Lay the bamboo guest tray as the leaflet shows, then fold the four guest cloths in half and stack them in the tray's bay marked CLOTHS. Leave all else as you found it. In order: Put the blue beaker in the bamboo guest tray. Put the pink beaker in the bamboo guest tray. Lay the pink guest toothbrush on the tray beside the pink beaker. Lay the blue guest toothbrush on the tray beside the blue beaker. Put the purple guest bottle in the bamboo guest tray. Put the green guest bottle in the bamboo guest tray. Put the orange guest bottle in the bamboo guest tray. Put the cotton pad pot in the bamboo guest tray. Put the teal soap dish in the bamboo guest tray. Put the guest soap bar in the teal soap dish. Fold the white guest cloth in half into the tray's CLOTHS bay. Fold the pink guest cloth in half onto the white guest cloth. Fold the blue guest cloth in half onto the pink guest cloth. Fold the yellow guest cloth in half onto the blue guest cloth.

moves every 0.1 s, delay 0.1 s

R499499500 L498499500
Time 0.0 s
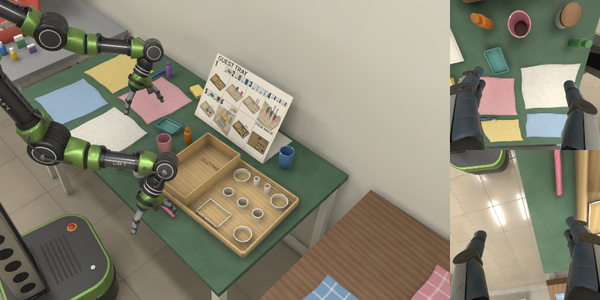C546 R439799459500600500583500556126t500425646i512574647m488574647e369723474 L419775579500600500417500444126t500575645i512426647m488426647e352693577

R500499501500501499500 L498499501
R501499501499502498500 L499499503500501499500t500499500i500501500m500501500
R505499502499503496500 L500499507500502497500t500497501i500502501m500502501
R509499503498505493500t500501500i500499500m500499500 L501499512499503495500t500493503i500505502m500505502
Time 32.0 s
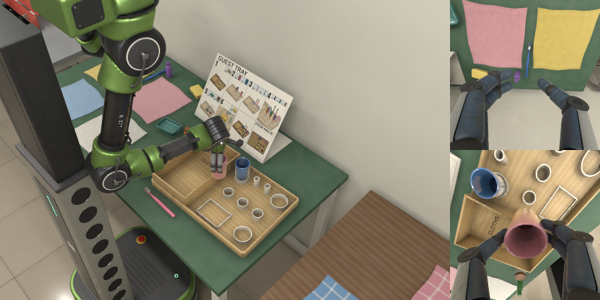C546 R496784507500600501481501402049t500467645i512533647m488533647e417722450 L405757683500600500435500576040t500529646i512472646m488472646e386713590

R552503473499515500500
R555505480500514499500
R557506486500514499500
R558507490500513499500
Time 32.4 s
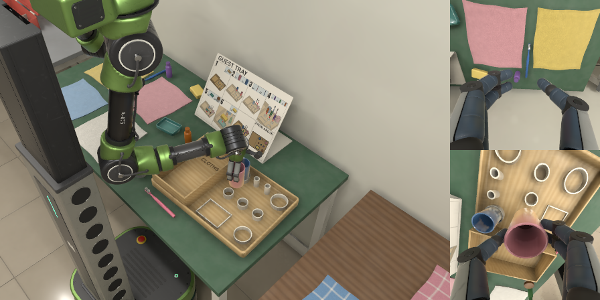C546 R513786499500600501465500406049t500467645i512533647m488533647e426725458 L405757683500600500435500576040t500529646i512472646m488472646e386713590

R558507492499513499500
R558507493499513500500
R557507493499513499500
R552508494500512499500
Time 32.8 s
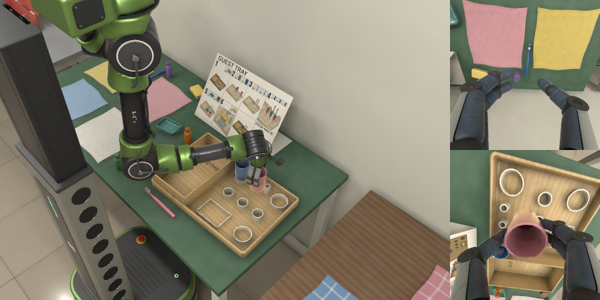C546 R532789496500600500452500412049t500467645i512533647m488533647e442727463 L406757683500600500435500576040t500529646i512472646m488472646e386713589

R545510495500510499500
R535514496500508499500
R524517497500506499500
R514520497
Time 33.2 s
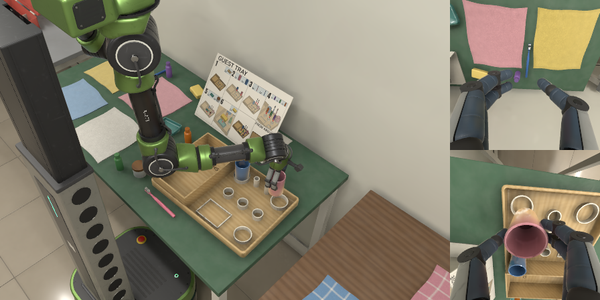C546 R545792495500600500443500418049t500467645i512533647m488533647e451727464 L406757683500600500435500576040t500529646i512472646m488472646e386713589

R506521498
R502520499
R500518499500500500500
R500513499
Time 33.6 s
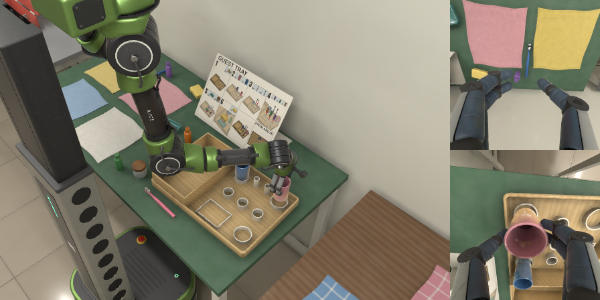C546 R549800494500600500441500419049t500467645i512533647m488533647e455726465 L406757683500600500435500576040t500529646i512472646m488472646e386713589

R500508499
R500504499
hold
hold
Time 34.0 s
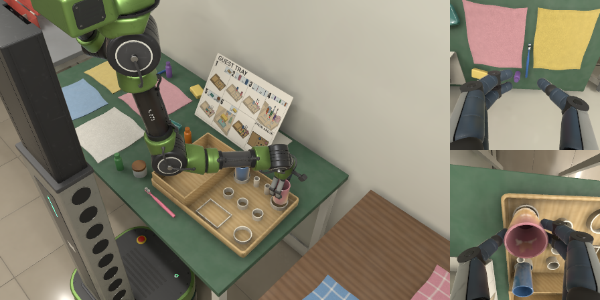C546 R549803494500600500441500419049t500467645i512533647m488533647e456726465 L406757683500600500435500576040t500529646i512472646m488472646e386713589

hold
R499499500
R498501500
R497503501
R497505501
R498506501
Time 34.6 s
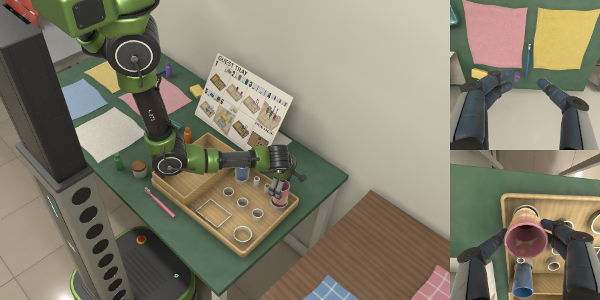C546 R549804494500600500441500419049t500467645i512533647m488533647e456726465 L406757683500600500435500576040t500529646i512472646m488472646e386713589

R498506500
R499506499
R499506499
R500506499
